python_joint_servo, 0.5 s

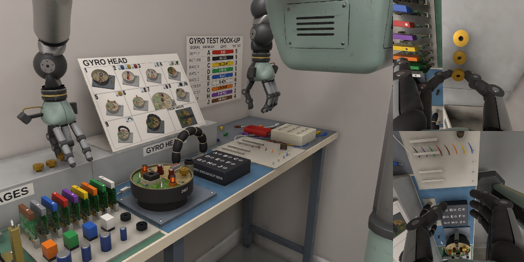R joints 114 65 -129 131 -71 -3 -26, 378 -320 203, -1 -1 -100, -100 4 1, 44, tips 0 -32 145, 23 30 147, 0 30 147, -23 30 147. L joints 89 24 -114 59 -67 12 -55, 654 244 129, 1 -1 -100, 100 -3 1, 19, tips 0 19 144, 23 -95 136, 0 -18 146, -23 -95 134. Torso joints 842. Base. Camera -134 651 427, 60 -75 -28, -78 -63 0
right.servo_j([1.993, 1.143, -2.247, 2.289, -1.248, -0.057, -0.455])
right.gripper.move(0.044)
right.move_thumb(0.000, -0.032, 0.145)
right.move_index(0.023, 0.030, 0.147)
right.move_middle(0.000, 0.030, 0.147)
right.move_ring(-0.023, 0.030, 0.147)
left.servo_j([1.549, 0.420, -1.993, 1.024, -1.171, 0.204, -0.951])
left.gripper.move(0.019)
left.move_thumb(0.000, 0.019, 0.144)
left.move_index(0.023, -0.095, 0.136)
left.move_middle(0.000, -0.018, 0.146)
left.move_ring(-0.023, -0.095, 0.134)
torso.move(0.842)
base.move(0.000, 0.000, 0.000)

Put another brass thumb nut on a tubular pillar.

right.servo_j([1.992, 1.143, -2.247, 2.288, -1.246, -0.058, -0.455])
right.move_thumb(0.000, -0.031, 0.145)
right.move_middle(0.000, 0.031, 0.147)
left.servo_j([1.645, 0.552, -1.991, 1.425, -1.189, 0.126, -0.970])
left.gripper.move(0.004)
left.move_thumb(0.000, 0.011, 0.142)
left.move_index(0.023, -0.085, 0.143)
left.move_middle(0.000, -0.005, 0.142)
left.move_ring(-0.023, -0.084, 0.141)
